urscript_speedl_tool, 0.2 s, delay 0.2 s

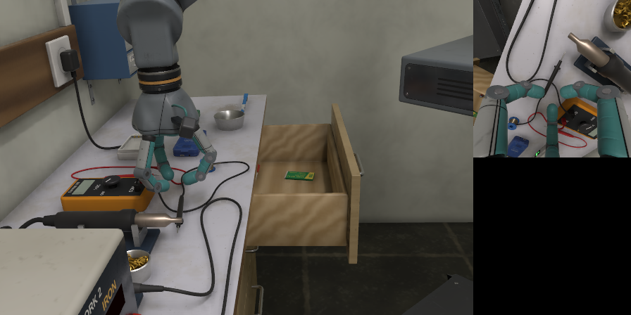R -116 314 647, 1 100 -2, -100 1 4, 28, tips 0 -21 132, 19 11 132, -19 11 133. Camera 552, -3 39 92, 100 7 0

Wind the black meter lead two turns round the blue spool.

speedl(in_tool([0.000, 0.000, 0.000, 0.01, -0.01, 0.02]), a=5)
rq_move(205)
set_thumb([0.000, 0.000, 0.000])
set_index([0.000, 0.000, 0.000])
set_middle([0.000, 0.000, 0.000])
